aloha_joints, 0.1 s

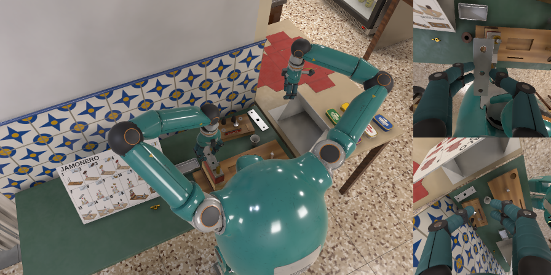R joints 112 91 -84 109 -66 95 65, 394 -329 348, 1 1 -100, -92 38 0, 28, tips 0 -23 145, 12 22 146, -12 22 146. L joints 144 62 -106 132 -51 67 -8, 268 101 316, -2 2 -100, 1 -100 -2, 24, tips 0 21 144, 12 -20 146, -12 -21 146. Torso joints 483. Base. Camera -312 362 1336, 52 -23 -82, -41 -91 -1
[2.508, 1.074, -1.852, 2.302, -0.897, 1.170, -0.131, 0.19, 0.000, 0.021, 0.144, 0.012, -0.020, 0.146, -0.012, -0.021, 0.146, 1.946, 1.585, -1.459, 1.900, -1.156, 1.665, 1.130, 0.22, 0.000, -0.023, 0.145, 0.012, 0.022, 0.146, -0.012, 0.022, 0.146, 0.483, 0.000, 0.000, 0.000]

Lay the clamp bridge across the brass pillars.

[2.494, 0.986, -1.855, 2.240, -0.893, 1.139, -0.119, 0.07, 0.000, -0.003, 0.134, 0.012, -0.002, 0.139, -0.012, -0.002, 0.139, 1.945, 1.583, -1.460, 1.901, -1.155, 1.664, 1.132, 0.22, 0.000, -0.023, 0.145, 0.012, 0.022, 0.146, -0.012, 0.022, 0.146, 0.483, 0.000, 0.000, 0.000]
